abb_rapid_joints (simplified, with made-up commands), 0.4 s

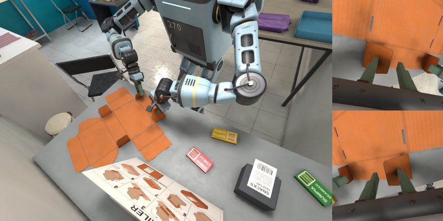R joints 79 36 -88 114 53 -63 91, 422 -58 64, 22 35 -91, -13 -91 -38, 42. L joints 79 42 -84 107 70 -60 58, 443 104 62, 9 -40 -91, -12 -92 38, 42. Torso joints 469. Base. Camera 701 539 700, -36 -48 -80, -70 70 -11
T_ROB_R: MoveAbsJ [78.6,36.2,-87.5,114.1,52.8,-63.3,91.0], v10, fine, tool0;
T_ROB_R: g_MoveTo 41.8;
T_ROB_L: MoveAbsJ [78.6,41.9,-83.7,107.2,70.2,-60.0,58.0], v10, fine, tool0;
T_ROB_L: g_MoveTo 42.1;
Set_torso [469.2];
Set_base [0.0,0.0,0.0];

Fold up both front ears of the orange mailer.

T_ROB_R: MoveAbsJ [74.9,34.0,-89.2,108.7,48.3,-56.9,90.5], v100, fine, tool0;
T_ROB_L: MoveAbsJ [74.2,39.5,-84.2,102.5,68.0,-54.1,55.5], v100, fine, tool0;
Set_base [0.2,0.0,0.0];
